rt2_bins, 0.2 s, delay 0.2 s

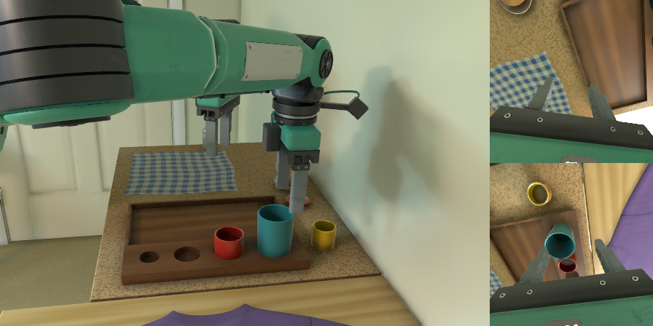R 647 -234 138, 0 0 -100, 0 -100 0, 74. L 564 6 133, -1 0 -100, -50 -87 0, 56. Base. Camera 456 -858 462, 17 90 -39, 98 -17 3

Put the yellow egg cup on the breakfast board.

0 150 142 112 128 128 127 105 129 171 125 128 128 128 125 128 128 128
